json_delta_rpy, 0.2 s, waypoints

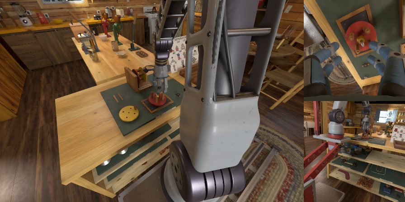R 685 -187 986, 0 0 -100, 93 -37 0, 64, tips 18 -40 147, 18 40 147, -18 39 147, -18 -39 147. Base. Head -34 44. Camera 279 144 1385, 59 -40 -70, -56 -83 0

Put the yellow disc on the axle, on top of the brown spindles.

{"arm": {"position": {"x": 8.7, "y": 60.7, "z": -13.0}, "rotation": {"roll": 0.0, "pitch": 0.0, "yaw": -2.5}, "grip": 0.66, "thumb": {"thumb_x": 0.0, "thumb_y": -11.0, "thumb_z": 0.0}, "index": {"index_x": 0.0, "index_y": 11.0, "index_z": 0.0}, "middle": {"middle_x": 0.0, "middle_y": 12.0, "middle_z": 0.0}, "ring": {"ring_x": 0.0, "ring_y": -12.0, "ring_z": 0.0}}, "base": {"forward": 0.0, "left": 0.2, "turn_left": 0.0}, "head": {"pan": 0.1, "tilt": 0.0}}
